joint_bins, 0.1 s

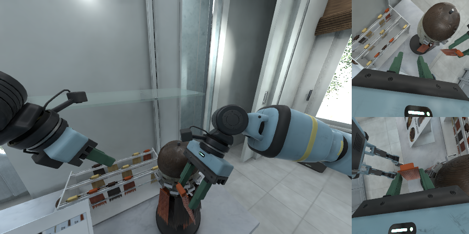R joints 126 37 -81 107 123 -77 -44, 420 -51 317, -23 49 -84, 90 43 0, 46. L joints 146 54 -86 123 97 -74 -142, 470 159 397, 47 -34 -81, -59 -81 0, 39. Torso joints 392. Base. Camera 212 -7 597, 94 -7 -34, -7 -100 0

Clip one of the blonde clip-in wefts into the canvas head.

126 140 124 131 127 130 124 78 121 128 121 129 108 134 142 90 128 128 128 128
